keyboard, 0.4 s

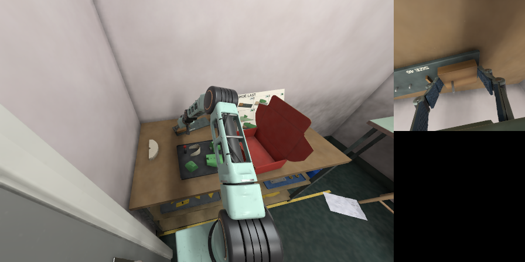R -122 684 767, -31 81 50, -86 -2 -50, 84. Base. Head -13 43. Camera 1526, 0 68 73, 100 0 0

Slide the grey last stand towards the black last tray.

> d1 r1 s1 q1 x13
